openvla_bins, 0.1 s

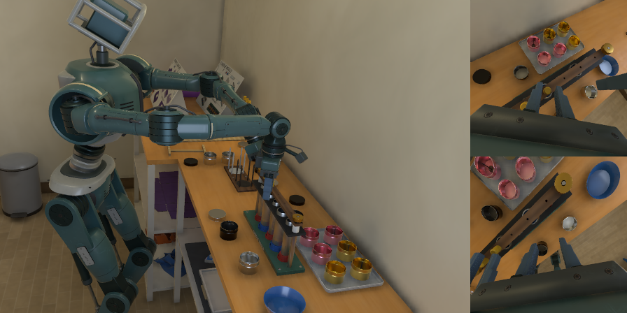R 96 102 1253, -8 91 41, -21 39 -90, 42. L 120 57 1374, 41 91 11, -48 32 -82, 25. Base. Camera 830, 9 -91 -41

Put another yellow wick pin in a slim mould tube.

128 128 128 128 128 128 97 127 116 138 128 122 125 57 128 128 128
